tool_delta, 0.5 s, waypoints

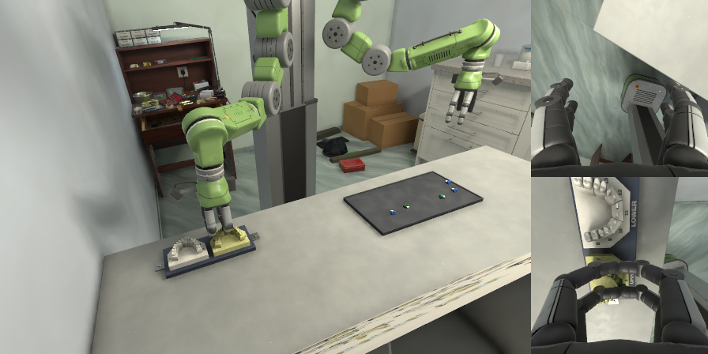R -151 461 551, -5 100 -4, -36 2 93, 0, tips 18 -7 131, 18 6 130, -18 7 127, -18 -5 126. L 662 383 1012, 0 100 0, -66 0 -75, 126, tips 18 74 147, 18 -74 147, -18 -74 147, -18 74 147. Base. Camera 504, -4 50 86, 100 7 0

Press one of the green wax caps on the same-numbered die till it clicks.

R499501493498501500501t500501499i500497498m500495502r500503503 L501503499501500501500 B500500500
